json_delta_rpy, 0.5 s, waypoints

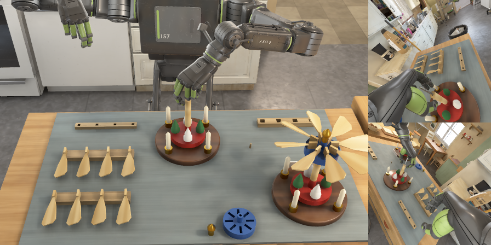R 359 -268 309, 0 1 -100, 87 50 1, 32, tips 15 23 124, 24 70 125, 6 70 125, -10 40 66, -22 40 59. L 475 57 193, -3 -7 -100, -58 81 -4, 33, tips 15 -23 124, 23 -70 126, 6 -71 125, -10 -40 65, -21 -39 59. Base. Camera 1512 104 1008, -75 -4 -66, -6 100 0

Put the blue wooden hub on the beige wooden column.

{"right": {"position": {"x": 0.0, "y": 0.5, "z": 0.1}, "thumb": {"thumb_x": -0.3, "thumb_y": 0.1, "thumb_z": 0.0}, "index": {"index_x": 0.2, "index_y": 0.7, "index_z": 0.0}, "middle": {"middle_x": 0.0, "middle_y": 0.1, "middle_z": 0.0}, "ring": {"ring_x": 0.0, "ring_y": 0.0, "ring_z": 0.1}, "little": {"little_x": 0.2, "little_y": 0.0, "little_z": 0.1}}, "left": {"position": {"x": 96.2, "y": 56.5, "z": -12.0}, "rotation": {"roll": -10.9, "pitch": 3.9, "yaw": 27.9}, "thumb": {"thumb_x": -0.2, "thumb_y": -0.1, "thumb_z": 0.0}, "index": {"index_x": 0.0, "index_y": -0.4, "index_z": 0.1}, "middle": {"middle_x": 0.0, "middle_y": 0.1, "middle_z": 0.0}, "ring": {"ring_x": -0.1, "ring_y": 0.3, "ring_z": -0.4}, "little": {"little_x": 0.1, "little_y": 0.0, "little_z": 0.4}}, "base": {"forward": 0.0, "left": -0.1, "turn_left": 0.0}}
